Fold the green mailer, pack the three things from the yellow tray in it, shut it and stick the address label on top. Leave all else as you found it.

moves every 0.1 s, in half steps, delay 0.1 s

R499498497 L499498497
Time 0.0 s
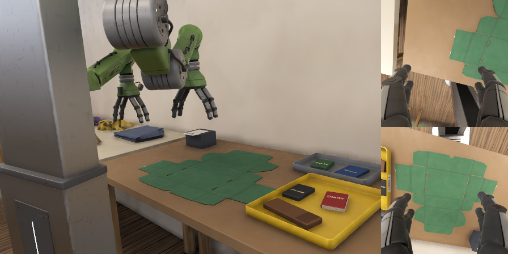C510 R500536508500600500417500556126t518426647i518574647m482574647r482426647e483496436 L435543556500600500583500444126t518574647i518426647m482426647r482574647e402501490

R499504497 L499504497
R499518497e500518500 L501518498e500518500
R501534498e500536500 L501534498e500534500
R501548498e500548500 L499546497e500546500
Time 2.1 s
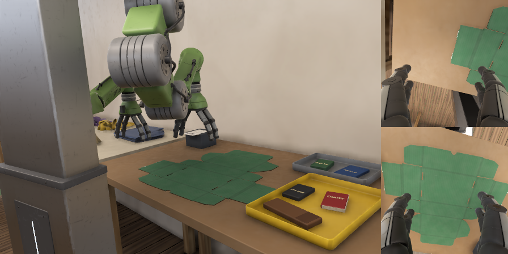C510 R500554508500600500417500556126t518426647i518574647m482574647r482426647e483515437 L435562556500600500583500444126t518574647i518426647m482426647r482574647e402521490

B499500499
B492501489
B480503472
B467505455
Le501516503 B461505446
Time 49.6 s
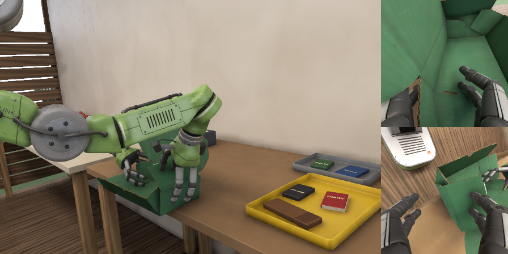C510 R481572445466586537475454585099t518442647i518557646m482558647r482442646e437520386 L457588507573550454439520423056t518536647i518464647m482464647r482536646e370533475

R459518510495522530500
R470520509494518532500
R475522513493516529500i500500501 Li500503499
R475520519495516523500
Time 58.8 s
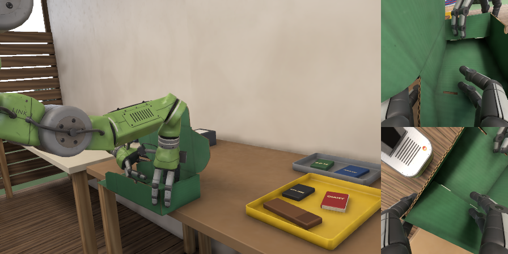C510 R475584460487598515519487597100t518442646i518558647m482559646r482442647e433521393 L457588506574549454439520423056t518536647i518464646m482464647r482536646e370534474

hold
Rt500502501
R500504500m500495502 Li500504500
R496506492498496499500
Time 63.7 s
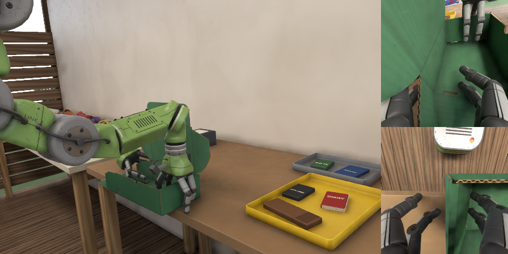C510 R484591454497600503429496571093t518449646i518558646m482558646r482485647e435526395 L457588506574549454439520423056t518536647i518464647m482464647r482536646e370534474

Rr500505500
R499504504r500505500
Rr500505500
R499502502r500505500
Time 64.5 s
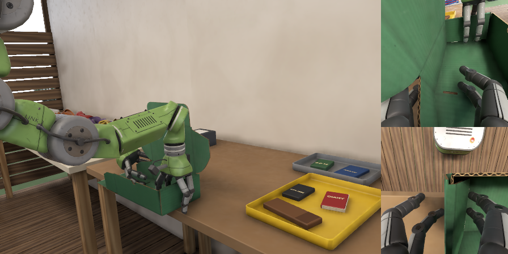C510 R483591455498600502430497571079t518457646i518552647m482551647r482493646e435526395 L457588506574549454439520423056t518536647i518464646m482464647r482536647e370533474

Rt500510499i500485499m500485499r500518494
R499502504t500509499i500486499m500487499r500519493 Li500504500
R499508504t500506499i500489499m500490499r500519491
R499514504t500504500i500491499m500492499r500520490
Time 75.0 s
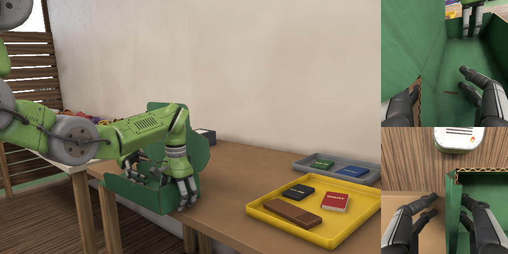C510 R484592455498600503429496571024t518479647i518519647m482519647r482478647e435526395 L457588507574549455439520423055t518536647i518465647m482464647r482537647e370534475

R500450500i500505501 Li500504499r500507502
R501428503i500501499m500500499
R500428500i500498498m500497498
R500428500 Lr500506502
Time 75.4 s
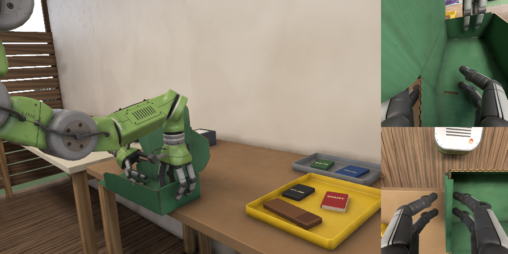C510 R484582455498600503429497571028t518479647i518523648m482523648r482479647e435523395 L457588507574549454439520423055t518536647i518465646m482464647r482537647e370533475

R502432501i500498499 Li500503499
R501456503
hold
Lr500506502
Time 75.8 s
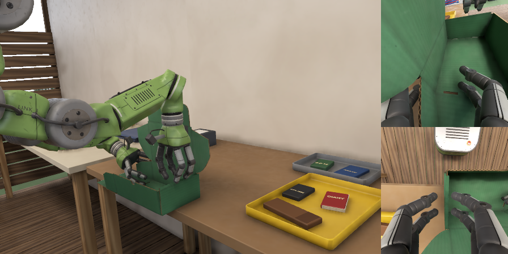C510 R484570455498600502429497571026t518479647i518521647m482521647r482479647e435518395 L457588507574549454439520423056t518536647i518465646m482464647r482537647e370533475

R502502501
R500502500501500498500t500503500i500496500m500496500r500503500 Li500503500
R487502489507500492500t500506500i500494500m500494500r500505500e475522473 L498524493r500505501e496504492
R472504481513502485500i500494500m500494500r500505500 L499524496e499504496
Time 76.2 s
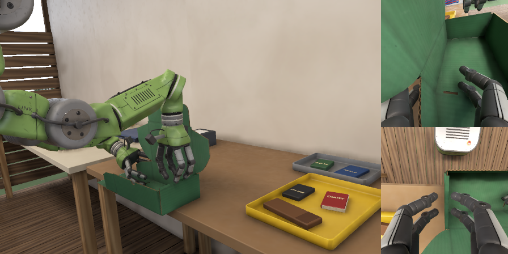C510 R483570454499600503429497571023t518481647i518519647m482520647r482480647e435518395 L457588507574550454439520423056t518536647i518465646m482464647r482537647e370533475

R464504474517502480500t500506500i500494500m500494500r500505500 Li500502500
R467502473517502480500t500505500i500494500m500494500r500505500
R466502475515502480500t500505500i500494500m500494500r500505500 Li500501500r500503502
R467504477515502480500t500506500i500494500m500494500r500505500 Li500501500r500503502
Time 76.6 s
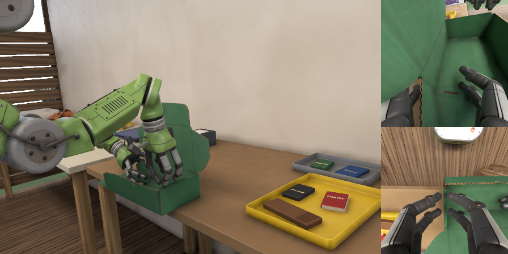C510 R476570449513598515430499572008t518488647i518512647m482512647r482486647e424524383 L458588507574549454439520423055t518536647i518466646m482464647r482538646e371533475

R466506475517502480500t500505500i500494500m500494500r500505500 Lr500502502
R470506476516502482500t500505500i500494500m500494500r500505500 Li500501500
R481512486510500488500i500496499m500496499r500505500 Li500499500
R495520496t500502499i500496498m500497499r500502499 Lr500502502
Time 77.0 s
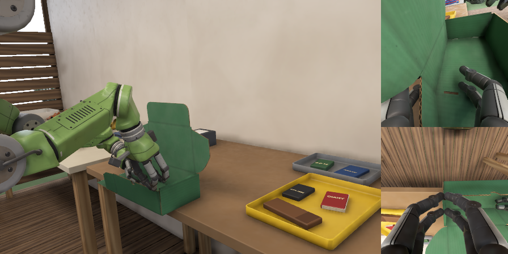C510 R470571444527593525431500572000t518493647i518507648m482506647r482491647e413527367 L457588507574549454439520423055t518536647i518465647m482464647r482537646e371533475

R503524505t500505498i500492497m500494497r500505498 Lr500502502
R506520508i500492497m500493497r500506498 Li500501500
R510514509t500506498r500506498
R513508511t500505498 Lr500501502
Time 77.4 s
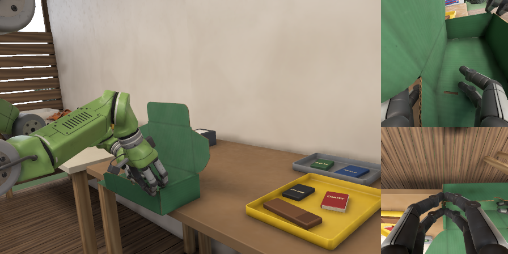C510 R470575445528593526431500572000t518494647i518506648m482505647r482492647e412528365 L457588507574549454439520423056t518536647i518464647m482464647r482537647e371533475

R515504513i500493497m500494498r500505498
R513504512t500504498i500494497m500495498r500504498
R508510509i500493497m500494498r500505498 Lr500501501
R505516506m500494497
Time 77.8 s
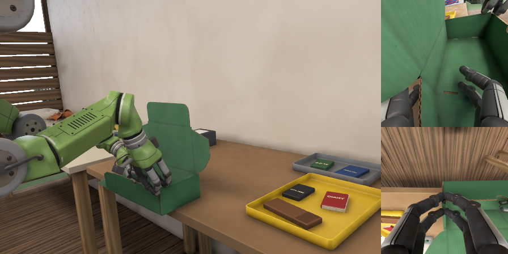C510 R472575446527593526431500572000t518494647i518506647m482505647r482493647e413529367 L457588507574549454439520423056t518536647i518464647m482464647r482537647e371533475

R503522503
R503528503
R503534503t500504498i500494497r500504499
R503538503t500503498m500495498
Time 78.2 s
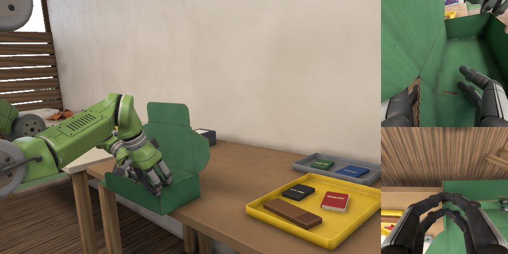C510 R472576447529592527431501572000t518494647i518506647m482505646r482493645e413529367 L457588506574549454439520423057t518536647i518463647m482464647r482535647e371533475

R503540503m500494498
Li500503500
Ri500495498m500495499r500504501
Li500504500r500503501
Rt500503498 Lr500504501
hold
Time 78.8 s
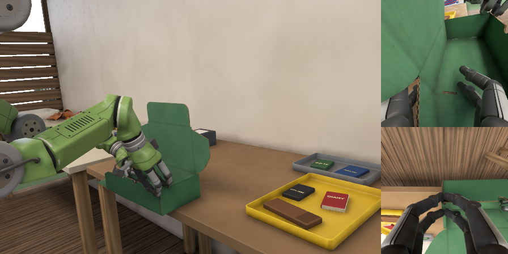C510 R472576447530591528431500572000t518493646i518505647m482505646r482492644e413529367 L457588506574549455439521423058t518536647i518463647m482464647r482535646e371533475

R502536501i500496498r500503501 Li500504500
R502526501t500494500i500505500m500504501r500496502 Li500505500
R504516501t500479501i500522501m500520502r500481503
R502502501t500472501i500532501m500531502r500471503
R501482504494500506500t500476500i500530501m500528501r500468504
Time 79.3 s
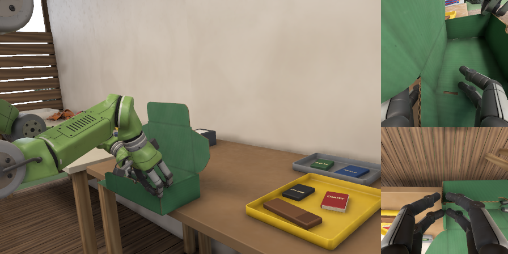C510 R472576447529592527431501572019t518479647i518515647m482515647r482490643e413529367 L458588507574549455439520423056t518536647i518465647m482464647r482537646e371533475

R502462526490500512500t500488499i500519499m500516499r500480501 Li500502499
R503456549481500519500i500506499r500493500 Lr500501502
R507466578475500528500r500499500 Lr500501502
R513482592468500534500t500501500i500499500r500501500 Lr500501502
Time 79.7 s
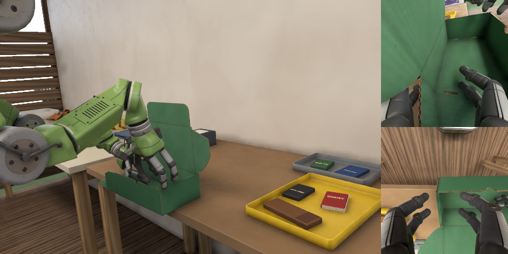C510 R472569453519596518431501572060t518462647i518539647m482537647r482462647e419527376 L457588507574549455439520423056t518536647i518465646m482464647r482537646e371533475

R513504592471500531500i500498500 L499524496i500502500
R504548581481500521500m500499500r500501500
R496590560491500510500
R495612530497500503500t500501500i500499500r500501500 Li500501500r500499502
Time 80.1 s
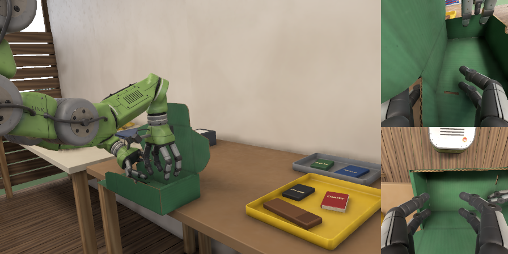C510 R473575470501600500431501572058t518463647i518537647m482537647r482463647e434518402 L458587507574550454439520423055t518536647i518465646m482464647r482538647e371533475

R497604510i500499500
R500574500 Li500501500r500499501
R503544499 Li500501500r500499501
R503530499 Li500500499
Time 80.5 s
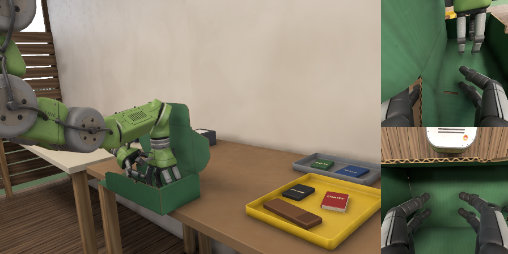C510 R472592473500600499431501572057t518464647i518536647m482536647r482463647e436524407 L458588507574550454439520423055t518536647i518465646m482464647r482537647e371533475

R501528498 Li500499500r500499501
R501528496 Li500501500r500499501
hold
Rr500502501
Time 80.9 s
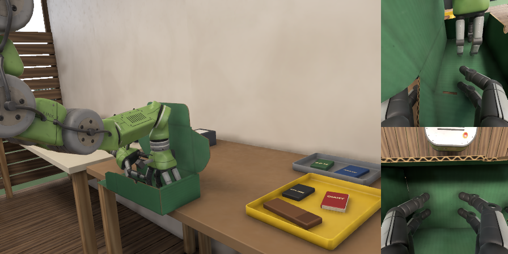C510 R472593473501600501431500572056t518464646i518536646m482535646r482463646e436525406 L457588506574549454439520423058t518536647i518463646m482464647r482535646e371533475

Rm500501501
R501528496 L499518502506500502500t500495500i500501500m500505500r500496501
L494508513504498508500i500500501r500496500
Rr500503501 L485498527501498511500t500499500i500503500m500502500r500497500
Rm500501501 L475494540500502515500t500492498i500516497m500514497r500486497
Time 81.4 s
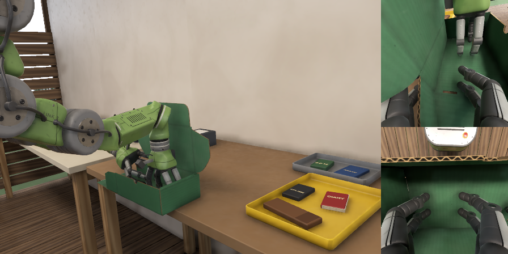C510 R472593473501600501431500572056t518464646i518536646m482536646r482463646e436525406 L457588507573551455439519423054t518533647i518463647m482466647r482534647e371533475

Ri500501502 L468494549496504518500t500483495i500530492m500527492r500474492
Rm500502501 L463498551496504520500t500480494i500534490m500529490r500472490
L462500549495504522500t500506502i500498501m500490503r500510503
Rr500504501 L460498546497502522500i500486504m500480506r500521506
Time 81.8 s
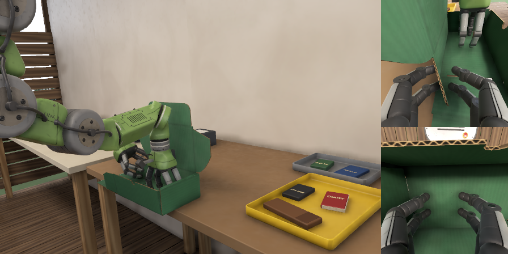C510 R472593473500600501431500572056t518464646i518535646m482535646r482463646e435525406 L450586517566558452436510423020t518517642i518481643m482489641r482511640e372529482

Rm500502501 L461494532498502518500i500482505m500479506r500523506
L463496497498500512500i500492501r500509501
L467500466i500499500m500497500r500502500
Ri500502502m500503501 L474502450t500501500i500502499
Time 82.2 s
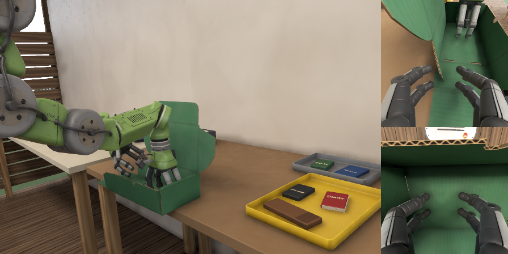C510 R472593473500600501431500572055t518464647i518535646m482535646r482463646e436525406 L441586522558565451435500424047t518530647i518467647m482470647r482532647e372526486

Rr500505501 L484502445r500499500
L495502442498498499500
Ri500502502m500503501 L507502444498496499500i500503500
L519502445499492502500
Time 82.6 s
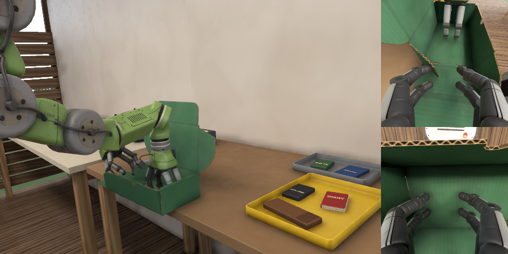C510 R473592473500600501431500572056t518464647i518536646m482536647r482463646e436525406 L437586511559565452436500423048t518531647i518467647m482469647r482531647e366528474

Ri500502502r500505501 L530502446503488505500i500504500
L538500451506486508500
L547500458507486511500i500503499
Rm500503501r500505501 L553500466508484513500
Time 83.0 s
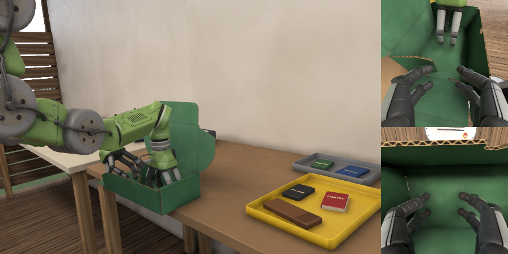C510 R473592473500600501431500572056t518464647i518536647m482536647r482464647e436525406 L442585500560568458443500418046t518531647i518470647m482469647r482531647e363530463

L553500477507486511500
L547500490506488508500i500499500
Ri500502501 L542500501505492506500
L539500504503494505500i500498501
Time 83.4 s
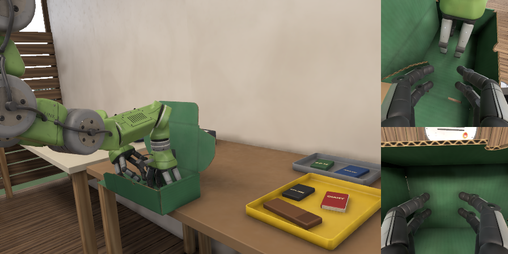C510 R473592473500600501431500572056t518464647i518536647m482536647r482464647e436525406 L452585494558575468451500413043t518531647i518472646m482469647r482531647e363529460

L532502504
L520502504499498502500i500498501
Li500498500
Rm500503500
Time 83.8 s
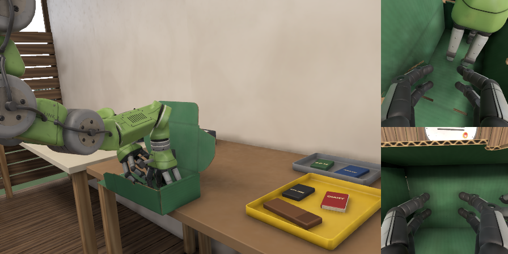C510 R473592473500600501431500572056t518464647i518536647m482536647r482464647e436525406 L458585495557577470453500412045t518531647i518470647m482469647r482531647e366529462

Li500498500
Li500498500
hold
L503504505i500498500
L504506508i500498500
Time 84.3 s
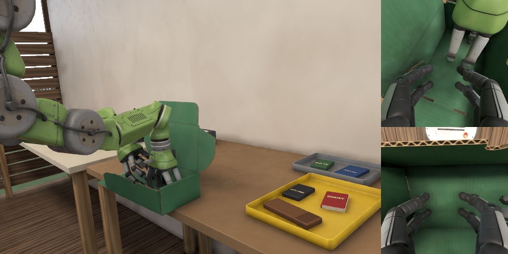C510 R473592473501600501431500572056t518464647i518536646m482536647r482464647e436525406 L458585495557577470453500411046t518531647i518470647m482469647r482531647e366529462

hold
hold
hold
L460500519495514490500
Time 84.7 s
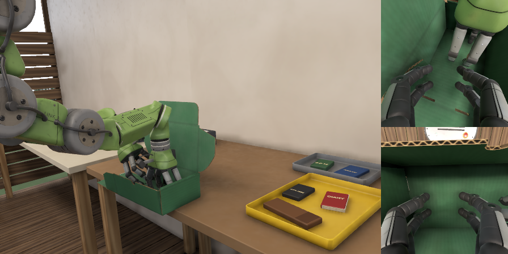C510 R473592473501600500431500572056t518464647i518536646m482536647r482464647e436525406 L458586495557577470453500412046t518531647i518469646m482469647r482531647e367529462

L422498536489530482500
L412500558487532481500
Rm500502501 L422502574488526486500
Ri500501502 L423506578492520491500i500501500
